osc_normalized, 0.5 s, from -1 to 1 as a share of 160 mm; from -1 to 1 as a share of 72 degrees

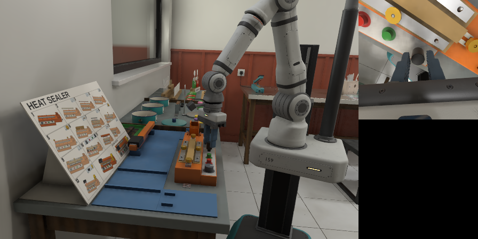R 307 -244 868, 0 0 -100, -54 -84 0, 28. Base. Camera 1154 49 1201, -86 -43 -27, -45 89 3

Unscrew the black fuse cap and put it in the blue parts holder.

[0.006, -0.002, -0.002, 0.000, 0.000, 0.239, 0.99, 0.000, 0.000, 0.000]
